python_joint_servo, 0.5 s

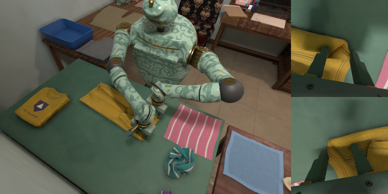R joints 105 -20 -98 46 -120 104 37, 555 130 789, 0 -5 -100, -7 -100 5, 43. L joints 128 35 -122 130 111 -73 107, 411 132 791, 0 -5 -100, 7 100 -5, 42. Torso joints 168. Base. Camera 886 308 1541, -57 -29 -77, -49 87 3
right.servo_j([1.837, -0.344, -1.715, 0.802, -2.090, 1.812, 0.651])
right.gripper.move(0.043)
left.servo_j([2.226, 0.611, -2.123, 2.274, 1.936, -1.274, 1.863])
left.gripper.move(0.042)
torso.move(0.168)
base.move(0.000, 0.000, 0.000)

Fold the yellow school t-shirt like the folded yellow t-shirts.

right.servo_j([1.798, -0.356, -1.728, 0.773, -2.099, 1.779, 0.655])
right.gripper.move(0.033)
left.servo_j([2.172, 0.604, -2.140, 2.261, 1.862, -1.251, 1.864])
left.gripper.move(0.035)
